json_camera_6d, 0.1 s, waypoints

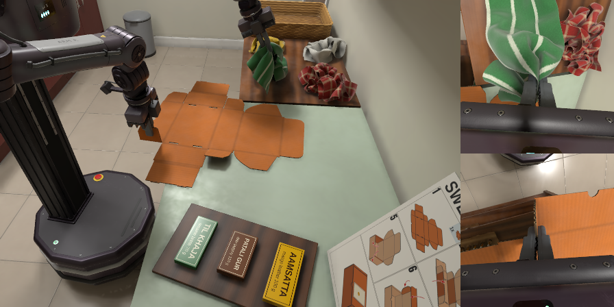R -230 -66 939, 2 60 80, 19 -79 58, 2. L 126 -354 1102, 44 68 59, 90 -29 -34, 4. Base. Camera 641, 1 -74 -68
{"right": {"position": [-0.230, -0.066, 0.939], "rotation": [-0.982, -0.136, 0.128, 0.186, -0.791, 0.584], "gripper": 0.002}, "left": {"position": [0.126, -0.354, 1.102], "rotation": [0.061, -0.676, 0.735, 0.896, -0.287, -0.338], "gripper": 0.004}, "base": [0.000, 0.000, 0.000]}

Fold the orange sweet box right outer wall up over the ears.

{"right": {"position": [-0.230, -0.065, 0.938], "rotation": [-0.983, -0.135, 0.128, 0.185, -0.791, 0.584], "gripper": 0.000}, "left": {"position": [0.127, -0.354, 1.102], "rotation": [0.072, -0.675, 0.734, 0.893, -0.284, -0.349], "gripper": 0.000}, "base": [0.000, 0.000, 0.000]}
